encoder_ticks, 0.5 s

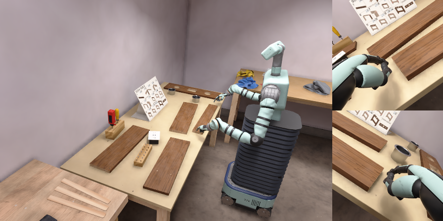R joints 3 24 15 98 67 -72 13, 447 -362 758, 7 30 -95, 100 -1 7, 0, tips 28 66 79, 25 93 102, 4 34 53. L joints 5 32 -9 106 51 -61 38, 455 254 758, 6 -31 -95, -100 1 -7, 0, tips 27 -66 79, 24 -92 102, 5 -33 54. Torso joints 253. Base. Camera 156 1811 1787, 33 -82 -47, -92 -39 4
2079,2320,2216,3166,2811,1231,2193,0,28,66,79,25,93,102,4,34,53,2101,2409,1940,3251,2624,1354,2476,0,27,-66,79,24,-92,102,5,-33,54,253,0,0,2048

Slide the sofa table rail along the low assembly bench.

2080,2288,2194,3118,2776,1287,2146,0,27,66,80,25,92,102,4,34,54,2103,2370,1914,3197,2573,1409,2445,0,27,-66,79,25,-92,102,5,-33,54,253,0,0,2048
